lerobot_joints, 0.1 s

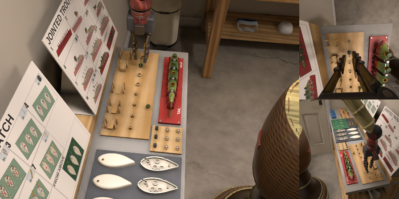R joints 19 42 19 78 0 40 -121, 665 -222 71, 0 0 -100, -98 -19 0, 22. Torso joints 331. Base. Camera 397 633 852, 17 -63 -76, -96 -28 2
{"j1.pos": 19.4, "j2.pos": 42.2, "j3.pos": 18.9, "j4.pos": 78.5, "j5.pos": 0.3, "j6.pos": 40.1, "j7.pos": -120.6, "grip.pos": 17, "t1.pos": 331.4, "forward.pos": 0.0, "left.pos": 0.0, "turn_left.pos": 0.0}

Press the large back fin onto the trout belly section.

{"j1.pos": 19.4, "j2.pos": 43.2, "j3.pos": 19.2, "j4.pos": 77.9, "j5.pos": -0.2, "j6.pos": 39.3, "j7.pos": -120.5, "grip.pos": 11, "t1.pos": 331.4, "forward.pos": 0.0, "left.pos": 0.0, "turn_left.pos": 0.0}
